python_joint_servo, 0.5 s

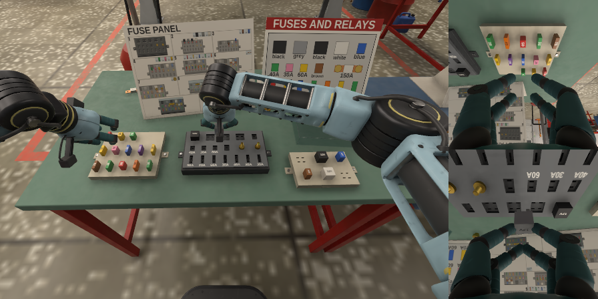R joints 85 12 -89 82 -122 78 161, 584 16 110, 49 2 -87, -3 100 1, 21, tips 19 -17 130, 19 20 130, -19 5 126, -19 -5 126. L joints 67 81 -63 128 -112 75 138, 481 309 158, 50 0 -87, -1 100 0, 23, tips 19 20 131, 19 -19 131, -19 -19 131, -19 20 131. Torso joints 698. Base. Head 0 52. Camera 130 2 541, 62 0 -78, 0 -100 0
right.servo_j([1.480, 0.210, -1.555, 1.429, -2.137, 1.366, 2.816])
right.gripper.move(0.021)
right.move_thumb(0.019, -0.017, 0.130)
right.move_index(0.019, 0.020, 0.130)
right.move_middle(-0.019, 0.005, 0.126)
right.move_ring(-0.019, -0.005, 0.126)
left.servo_j([1.166, 1.420, -1.094, 2.232, -1.955, 1.307, 2.410])
left.gripper.move(0.023)
left.move_thumb(0.019, 0.020, 0.131)
left.move_index(0.019, -0.019, 0.131)
left.move_middle(-0.019, -0.019, 0.131)
left.move_ring(-0.019, 0.020, 0.131)
torso.move(0.698)
base.move(0.000, 0.000, 0.000)
head.move(-0.001, 0.899)

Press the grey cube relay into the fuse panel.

right.servo_j([1.443, 0.080, -1.584, 1.261, -2.168, 1.298, 2.810])
right.gripper.move(0.006)
right.move_thumb(0.019, 0.010, 0.117)
right.move_index(0.018, -0.022, 0.103)
right.move_middle(-0.019, -0.021, 0.108)
right.move_ring(-0.019, 0.021, 0.108)
left.servo_j([1.166, 1.420, -1.094, 2.232, -1.954, 1.306, 2.410])
left.gripper.move(0.024)
left.move_thumb(0.019, 0.021, 0.131)
left.move_index(0.019, -0.020, 0.131)
left.move_middle(-0.019, -0.020, 0.131)
